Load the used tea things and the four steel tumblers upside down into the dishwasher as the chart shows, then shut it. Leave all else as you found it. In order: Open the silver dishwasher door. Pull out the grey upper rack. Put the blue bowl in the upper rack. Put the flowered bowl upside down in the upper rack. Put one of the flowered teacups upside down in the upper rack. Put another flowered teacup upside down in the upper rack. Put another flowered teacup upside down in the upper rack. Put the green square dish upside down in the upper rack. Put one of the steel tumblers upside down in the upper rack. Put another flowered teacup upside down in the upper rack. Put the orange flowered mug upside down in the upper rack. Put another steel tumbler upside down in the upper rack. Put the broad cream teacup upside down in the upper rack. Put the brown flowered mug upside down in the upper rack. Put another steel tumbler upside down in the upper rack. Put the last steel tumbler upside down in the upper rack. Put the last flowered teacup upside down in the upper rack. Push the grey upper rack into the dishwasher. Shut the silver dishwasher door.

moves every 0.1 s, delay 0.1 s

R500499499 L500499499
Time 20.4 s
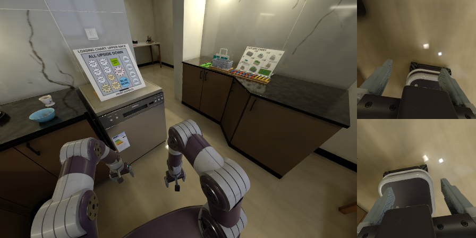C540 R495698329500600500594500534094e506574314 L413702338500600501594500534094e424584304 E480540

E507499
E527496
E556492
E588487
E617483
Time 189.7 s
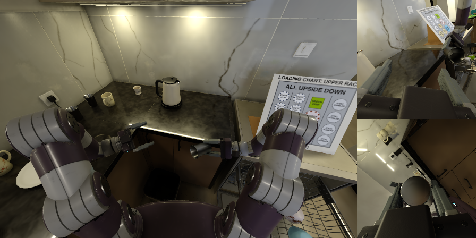C543 R538640339406527521513585449057e576562305 L464612345587502549542547423094e431551291 E500543

R562525479504507479500 L436503521488473500500
R562523477503506480500 L434504516488473500500
R563522476502505480500 L433504510489474500500
R562522475502504480500 L433503504490475499500
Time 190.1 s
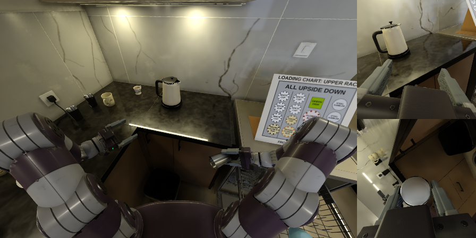C543 R564650331420551533532582452057e587560293 L437614353564512576569535437094e426549284 E500543

R563521475501504480500 L432503498489475498500
R564521475501504481500 L432504492489475498500
R565520476501505481500 L433504487490475498500
R565520477501505481500 L435503482490475497500
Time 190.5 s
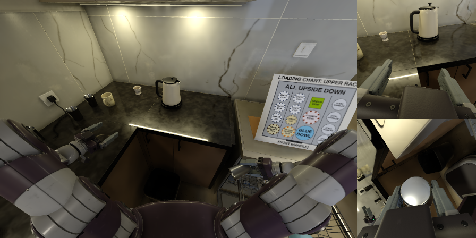C543 R591659321439569539550572452057e595560283 L409615351535523591588525460094e423548277 E500543

R565519477500505481500 L437504477490476496500
R566519479500505481500 L439504472490476496500
R567519481501505481500 L441504468491476496500
R569519483501505481500 L443504463491477496500
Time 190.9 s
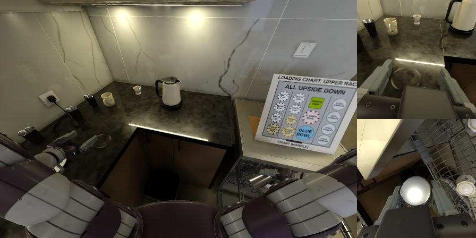C543 R619667312461581543563558449057e602564275 L383617341505535594598516489094e422546271 E500543

R569519484501506481500 L446503459491477495500
R569518487502507480500 L449503456491477495500
R570518489502508480500 L452504452491477495500
R571518491502508480500 L456504448492477494500
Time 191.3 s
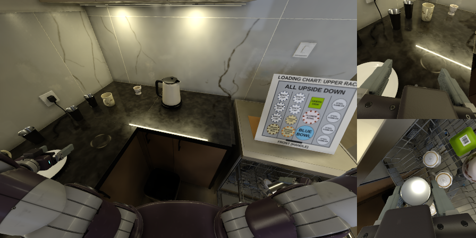C543 R648675306487587548572541445057e610572270 L361619324479546586598509519094e422545265 E500543

R571518493502509479500 L461504446493477494500
R570518496502510479500 L465504443492477494500
R569517498502510480500 L469505441492478493500
R567516499502511480500 L472504438493478493500
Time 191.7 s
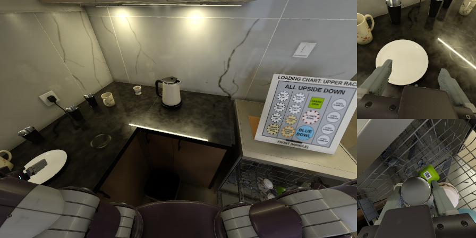C543 R677683304517585550574523437056e618584268 L346620301459557571588504548094e422544259 E500543

R561515500502511481500 L476504438494478493500
R556515501502511483500 L481505436493478492500
R553515502502511484500 L486504435493478492500
R545519501501510486500 L490504435494478492500
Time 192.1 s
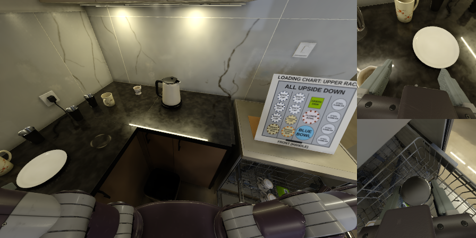C543 R699689304540577549569509428056e624600268 L338622278448566554572500569094e423543254 E500543

R533526501501508489500 L494505435495478492500
R519531501501505493500 L491513450496482493500
R508532501 L483524475497489496500
R502525501 L482526494498494498500
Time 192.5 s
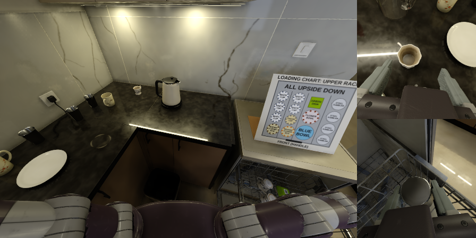C543 R713702304556570545561501421056e625619270 L333625252443575533548498588094e422544249 E500543

R500512501500501499500 L489515500
hold
hold
hold
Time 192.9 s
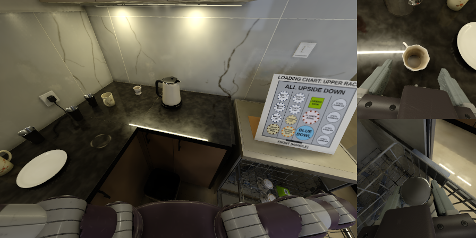C543 R714707304557569544560500420056e625627270 L330631251443576530545499589094e417547248 E500543

hold
hold
R499498502 L498501502
hold
hold
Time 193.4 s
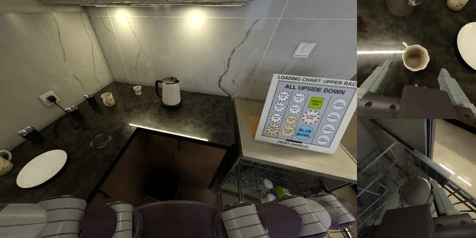C543 R714707305557569544561501420056e625627270 L330631252443576530545499589094e417547248 E500543

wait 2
R500501499
R500503498
R500504498
R500504498
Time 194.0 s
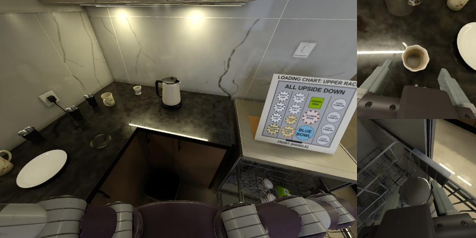C543 R714708304557569544561501420056e625627270 L330631252443576530545499589094e417547248 E500543

R500505499
R500505500
R499505500
R500504500
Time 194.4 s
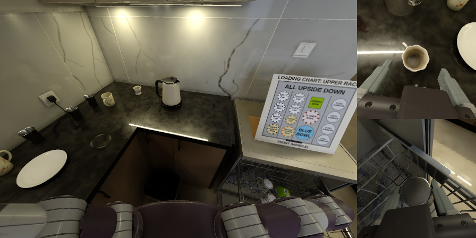C543 R714710304557569544561501420056e625630270 L330631252443576530545499589094e416547248 E500543

R499505500
R499505500
R499505500
R500499500
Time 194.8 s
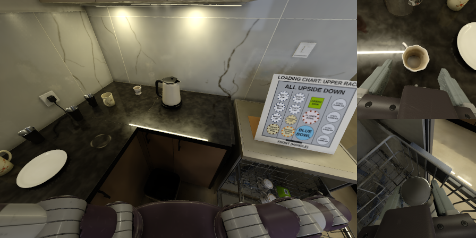C543 R714712304557569544561501420056e625633270 L330631252443576530545499589094e417547248 E500543

hold
hold
hold
hold
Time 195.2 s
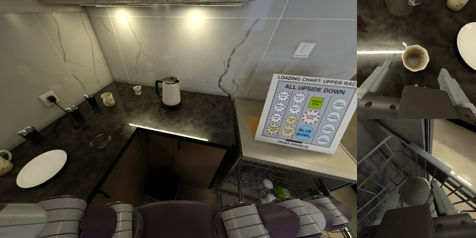C543 R714712304557569544561501420056e625632269 L330631252443576530545499589094e417547248 E500543

hold
R499500501500500500512
hold
hold
R500499500
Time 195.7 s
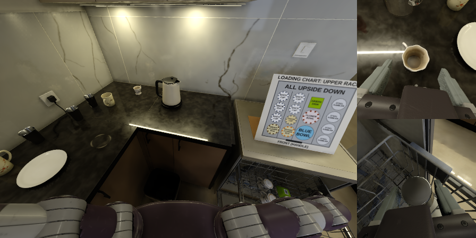C543 R714712304557569544560501420068e625632270 L330631252443576530545499589094e417547248 E500543

L499501501
R496495498 L490507504
R492490495 L480516508
R488482492 L476522510499500500500
R485478490 L478523510
